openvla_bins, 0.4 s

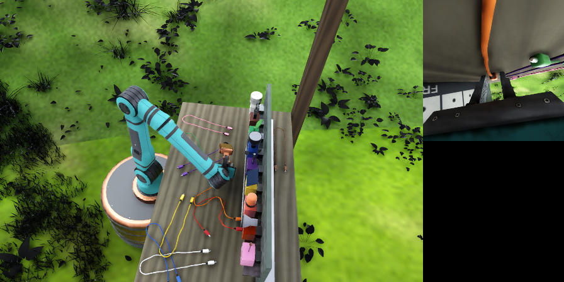R 94 131 1658, 26 -23 94, -94 -27 20, 28. Base. Camera 2198, 2 -64 -77

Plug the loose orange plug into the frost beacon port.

128 128 128 128 128 128 0 128 128 128
